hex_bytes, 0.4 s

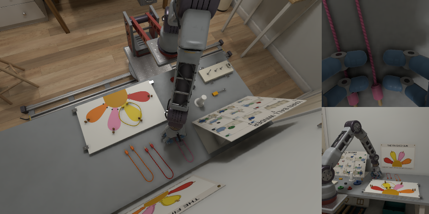R 138 786 107, 8 96 -25, -95 0 -32, 18, tips 18 -17 130, 18 17 130, -18 17 130, -18 -17 130. Base. Camera 790, 8 94 34, 100 -9 0

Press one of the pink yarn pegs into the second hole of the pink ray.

800800800800800800EFA8008398028007BB8008007BB7FF80084D7F8800800800
